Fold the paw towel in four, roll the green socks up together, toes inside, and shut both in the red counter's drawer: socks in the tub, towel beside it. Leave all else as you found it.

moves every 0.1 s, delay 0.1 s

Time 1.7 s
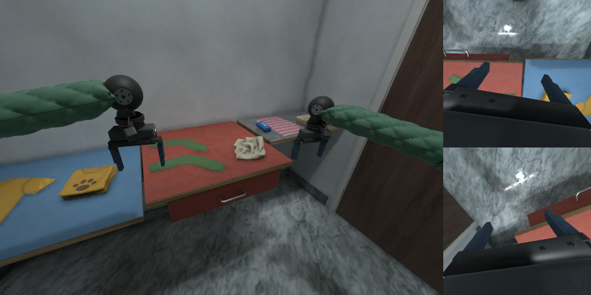C528 R594596406500600500402500480110e672561308 L439573356500600500402500480110e330535293 E488527

R499477499e496479505 L499477499e502480504
R499476499e496479506 L499476499e502479504
R499474499e496478505 L499475499e502479504
R499474499e496477506 L499474498e502478504
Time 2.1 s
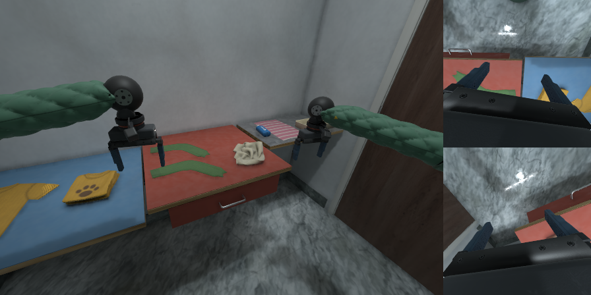C528 R594596406500600500402500480110e672561308 L439574356500600500402500480110e330535293 E488527

R499475498e497478505 L499476498e502479504
R499474498e497478505 L500475499e503478504
R500478499e496481506 L500479499e503482504
R500481499e496485506 L499482498e502485504
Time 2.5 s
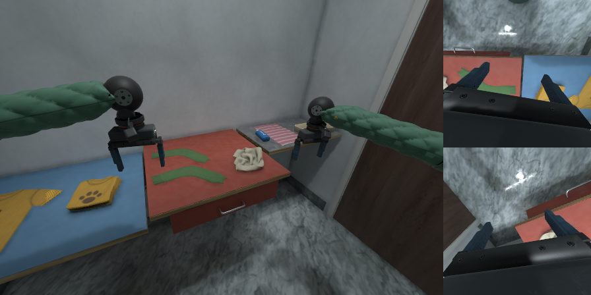C528 R594596405500600500402500480110e672561308 L439574356500600500402500480110e330535293 E488527

R499478499e496483506 L499479498e502483504
R499476499e496480506 L499476499e502480504
R499474498e496478506 L499475499e503479504
R499478498e496482506 L499479498e502483504
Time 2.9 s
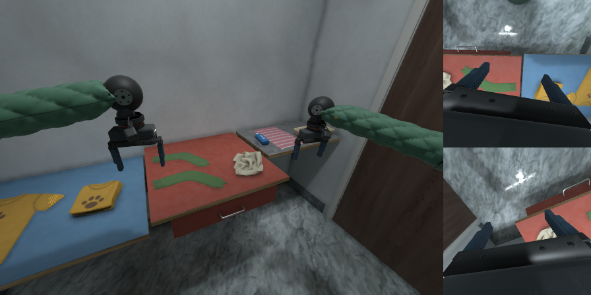C528 R594596406500600500402500480110e672561307 L439574356500600500402500480110e330535293 E488527

R499477498e496482506 L499478498e503482504
R499480499e496483506 L499480499e503483504
R499481499e496484506 L499481499e503485505
R499479499e496483506 L500480498e502484505
